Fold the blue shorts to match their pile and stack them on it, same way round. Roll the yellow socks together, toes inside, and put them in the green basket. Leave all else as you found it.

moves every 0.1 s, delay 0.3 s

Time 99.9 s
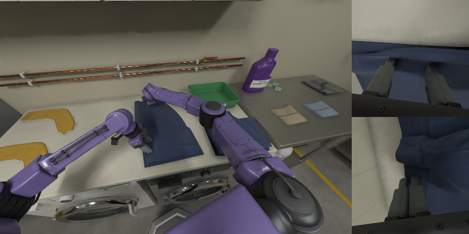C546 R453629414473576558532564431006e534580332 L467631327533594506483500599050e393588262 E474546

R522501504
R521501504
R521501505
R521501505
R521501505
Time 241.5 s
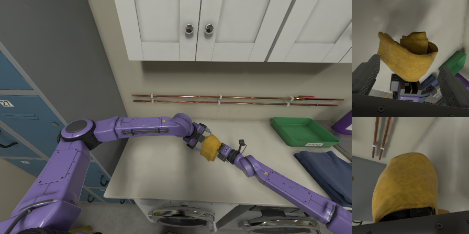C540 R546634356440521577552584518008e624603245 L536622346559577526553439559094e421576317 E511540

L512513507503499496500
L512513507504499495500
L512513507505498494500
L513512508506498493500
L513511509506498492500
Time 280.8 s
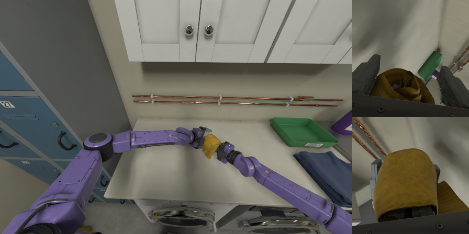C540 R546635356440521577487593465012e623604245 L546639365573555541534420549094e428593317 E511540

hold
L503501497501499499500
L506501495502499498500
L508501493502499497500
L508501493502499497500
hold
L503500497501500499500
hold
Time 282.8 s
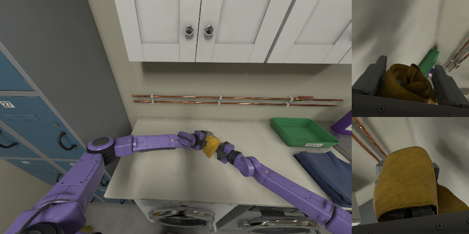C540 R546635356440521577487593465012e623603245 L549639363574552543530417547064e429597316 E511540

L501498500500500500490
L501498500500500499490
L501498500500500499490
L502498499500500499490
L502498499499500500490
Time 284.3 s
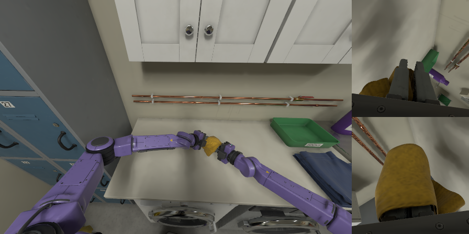C540 R546635355440521577487593465011e624603245 L549639363574551543530417547012e429597316 E511540

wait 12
R498501500
R499500499
R501500497
R502499496
R502499495
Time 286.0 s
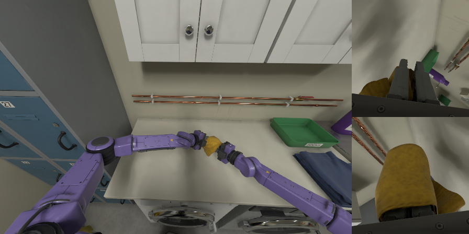C540 R547635355440521577486593465011e624603244 L549639363574551544530417546012e429597316 E511540

R502499494
R503499494
R504499494
R504498494
R503499495
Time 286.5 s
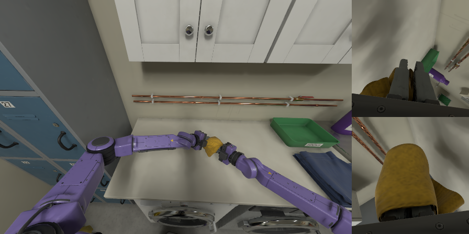C540 R548635353440521577487593464012e625601243 L550639362574551543531417546012e429597316 E511540

hold
hold
hold
R501499498
R502499497 L498501501
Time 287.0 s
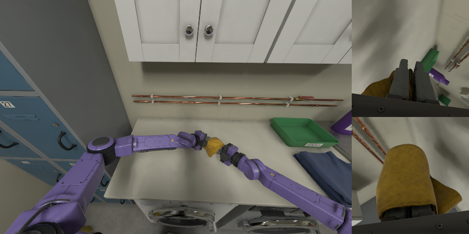C540 R549635352440521577487593464011e626599242 L550639362574551543531417547011e429597316 E511540

R504500497
R505500497
R506499498
R507500498
R507500497
R507500497
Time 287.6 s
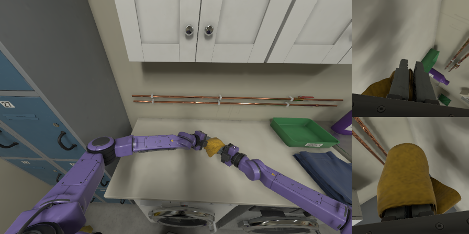C540 R550635352440521577487593464011e626598243 L550639362574551543530417547011e429597316 E511540

R506499497
R505500498
hold
R503500499
hold
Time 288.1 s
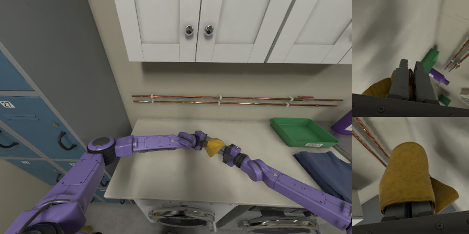C540 R552635351440521577487593464011e627594243 L550639362574551544530417547011e429597316 E511540

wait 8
R503500498
R504499497
R506499496
R507498495
R507498494
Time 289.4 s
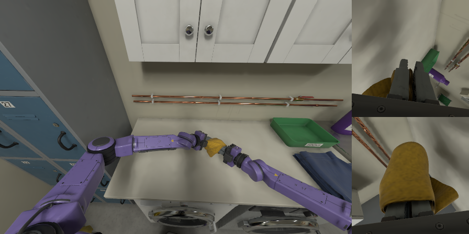C540 R552635351440521577487593464011e628593242 L550639362574552544530417547011e429597316 E511540

R507499493
R507499494
R507499494
R507498494
R507498494
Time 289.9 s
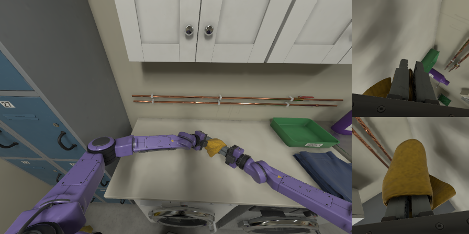C540 R555634349440521577487593464012e629591240 L550639362574552544531417547011e429597316 E511540

R507498494
R506499494
R505499495
R504499497
hold
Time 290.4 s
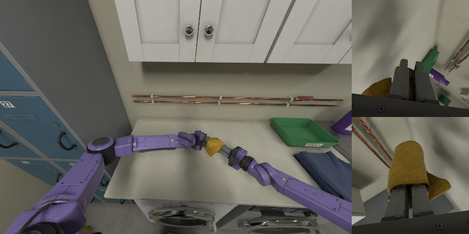C540 R557633346440521577487593465012e630589237 L549639362574552544531417547011e429597316 E511540

hold
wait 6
R501499497
R503499495
R506498492
R509497490
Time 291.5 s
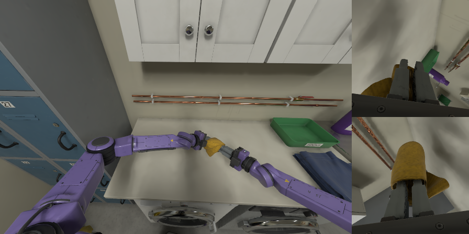C540 R558633345440521577487593465012e630588236 L549639362574552543530417547011e429597316 E511540

R509497488
R509497488
R509497488
R509496489
R509497488
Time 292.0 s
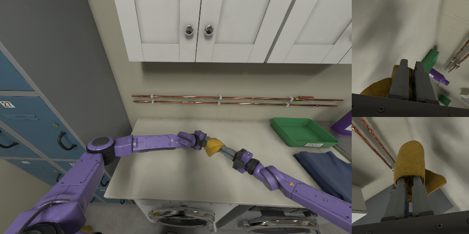C540 R561632341440521577487593465012e631585232 L549639362574552543530417547011e429597316 E511540

R509497489
R508497490
R505498492
hold
hold
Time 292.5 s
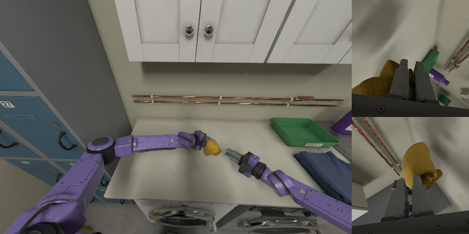C540 R565631337440521577487593465012e632583227 L549639362574552543531417547011e429597316 E511540

R500500500
hold
hold
hold
hold
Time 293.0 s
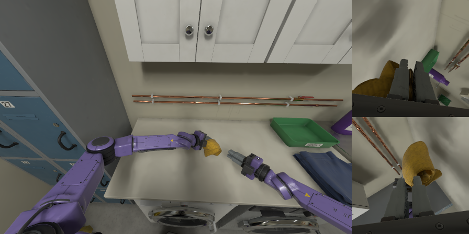C540 R566630335440521577487593465012e632582224 L549639362574552543531417547011e429597316 E511540

hold
hold
hold
hold
hold
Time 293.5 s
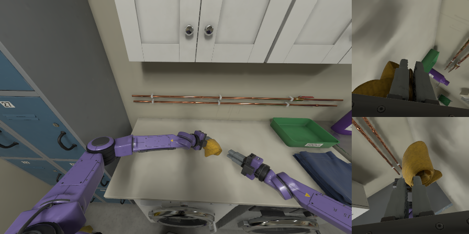C540 R566630335440521577487593465012e632582224 L549639362574552543531417547011e429597316 E511540

hold
hold
hold
hold
hold
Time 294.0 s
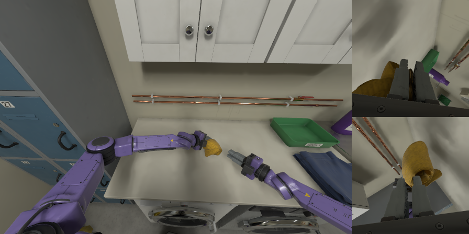C540 R566630335440521577487593465012e632582224 L549639362574552543531417547011e429597316 E511540

hold
hold
hold
hold
hold
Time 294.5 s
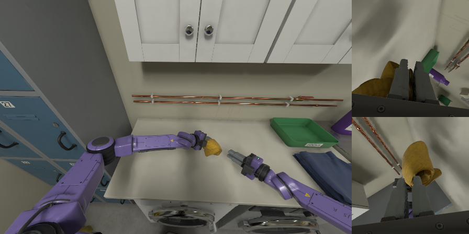C540 R566630335440521577487593465012e632582224 L549639362574552543531417547011e429597316 E511540

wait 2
B500500498
B500500496
B500500494
B500500492
B500500490
B500500489
B500500488
B500500487
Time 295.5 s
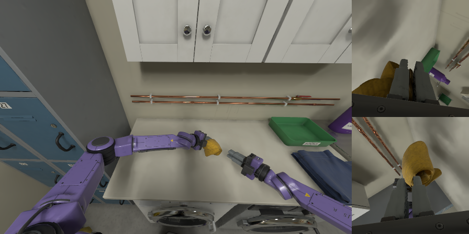C540 R566630335440521577487593465012e632582224 L549639362574552543530417547011e429597316 E511540

B500500485
B500500484
B500500483
B500500483
B500500482
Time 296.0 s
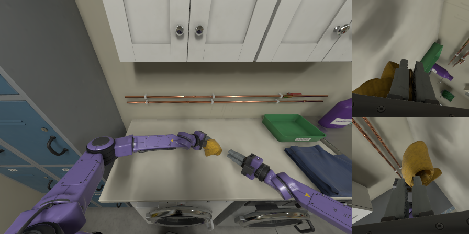C540 R566630335440521577487593465012e632582224 L549639362574552543530417547011e429597316 E511540

B500500482
B500500481
B500500481
B500500481
B500500482
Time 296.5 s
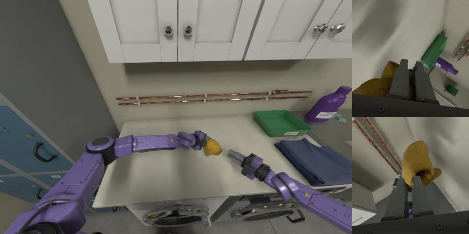C540 R566630335440521577487593465012e632582223 L549639362574552543530417547011e430597317 E511540

B500500482
B500500482
B500500482
B500500483
B500500484
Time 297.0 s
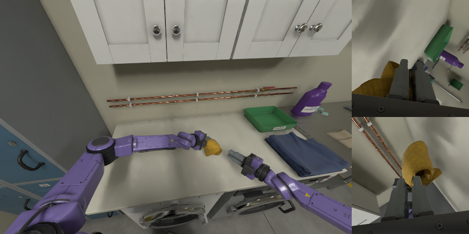C540 R566630335440521577487593465012e632582223 L549639362574552543530417547011e430597317 E511540

B500500486
B500500487
B500500488
B500500489
B500500491
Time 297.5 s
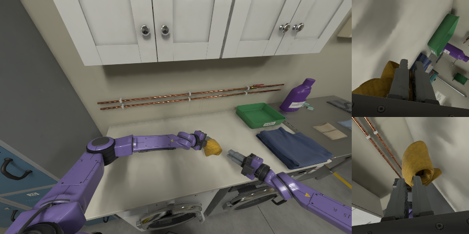C540 R566630335440521577487593465012e632582224 L549639362574552543530417547011e429597316 E511540

B500500493
B500500494
B500500496
B500500497
hold
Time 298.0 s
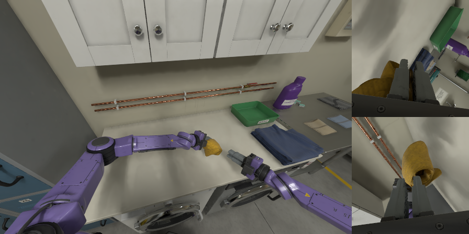C540 R566630335440521577487593465012e632582224 L549639362574552544530417547011e429597316 E511540

B500500498
B500500498
B500500496
B500500494
B500500491
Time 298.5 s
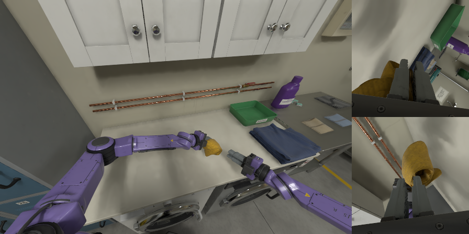C540 R566630335440521577487593465012e632582224 L549639362574552543530417547011e429597316 E511540

B500500490
B500500489
B500500488
B500500486
B500500485
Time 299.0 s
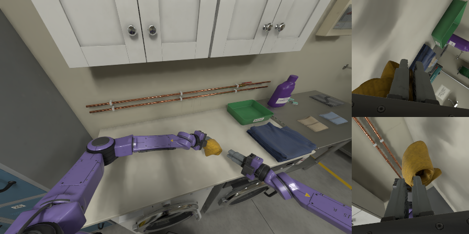C540 R566630335440521577487593465012e632582224 L549639362574552543530417547011e429597316 E511540

B500500484
B500500483
B500500483
B500500482
B500500482
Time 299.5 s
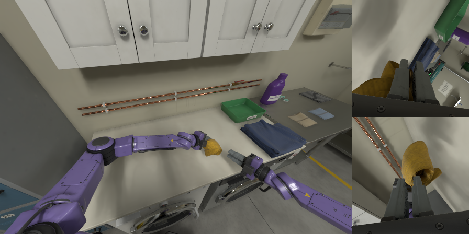C540 R566630335440521577487593465012e632582223 L549639362574552543530417547011e430597317 E511540

B500500481
B500500481
B500500481
B500500481
B500500482
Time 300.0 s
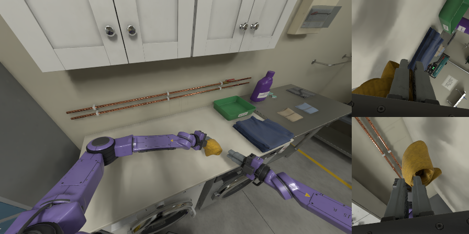C540 R566630335440521577487593465012e632582223 L549639362574551543530417547011e430597317 E511540

B500500482
B500500483
B500500484
B500500485
B500500486
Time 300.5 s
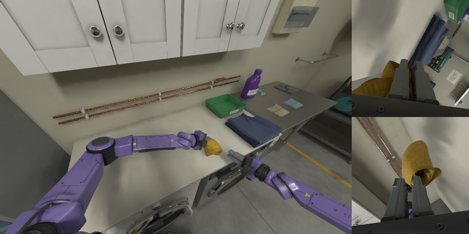C540 R566630335440521577487593465012e632582223 L549639362574551543530417547011e430597317 E511540

B500500487
B500500488
B500500490
B500500491
B500500493
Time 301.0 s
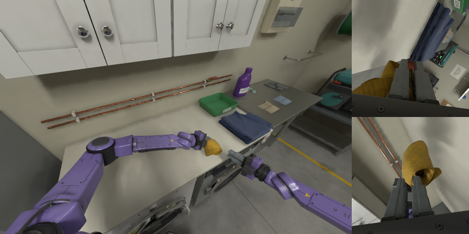C540 R566630335440521577487593465012e632582224 L549639362574551544530417547011e429597316 E511540

B500500495
B500500497
hold
B500500499
B500500498
